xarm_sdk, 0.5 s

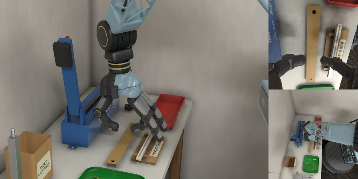R 542 -62 869, -11 1 -99, -98 17 11, 34, tips 0 -30 158, 30 106 171, 0 27 161, -30 106 171. Base. Camera 430 1016 1428, 8 -92 -37, -99 -10 3
arm.set_servo_cartesian([541.7, -61.5, 868.7, 173.8, -0.2, -99.8])
arm.set_gripper_position(189)
arm.move_thumb(0.0, -30.3, 158.0)
arm.move_index(30.3, 105.9, 170.6)
arm.move_middle(0.0, 26.9, 160.7)
arm.move_ring(-30.3, 105.9, 170.9)
base.move(0.0, 0.0, 0.0)

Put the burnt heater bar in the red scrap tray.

arm.set_servo_cartesian([567.1, -102.7, 939.5, 191.6, -0.3, -100.0])
arm.set_gripper_position(184)
arm.move_thumb(0.0, -29.1, 158.0)
arm.move_index(30.3, 123.6, 157.3)
arm.move_middle(0.0, 27.2, 160.6)
arm.move_ring(-30.3, 123.5, 157.6)
base.move(-0.2, 0.0, 0.0)
